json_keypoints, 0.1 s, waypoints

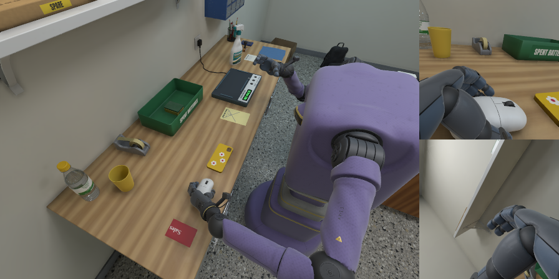R 417 -64 1182, -5 98 17, 94 -1 35, 83, tips 17 -11 104, 26 92 107, 7 92 107. L 481 404 873, 12 -73 -67, -99 -9 -7, 55, tips 19 -3 106, 26 -73 107, 7 -73 107. Camera 327 720 1592, 26 -60 -76, -91 -42 2
{"right": {"points": [423.7, -181.9, 1160.9, 369.2, -63.3, 1163.7, 465.4, -64.4, 1199.4], "thumb": [16.7, -10.8, 104.2], "index": [26.3, 91.7, 106.6], "middle": [7.2, 91.7, 106.6]}, "left": {"points": [467.0, 492.0, 953.1, 443.8, 400.5, 870.1, 518.2, 407.5, 875.4], "thumb": [18.6, -2.9, 106.0], "index": [26.3, -73.5, 106.6], "middle": [7.2, -73.5, 106.6]}}

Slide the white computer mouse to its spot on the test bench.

{"right": {"points": [423.3, -182.0, 1161.0, 369.0, -63.4, 1163.8, 465.1, -64.5, 1199.7]}, "left": {"points": [467.0, 493.0, 955.0, 441.8, 401.0, 872.2, 520.5, 408.1, 878.3], "thumb": [18.6, 0.3, 106.0], "index": [26.3, -76.9, 106.6], "middle": [7.2, -76.9, 106.6]}}
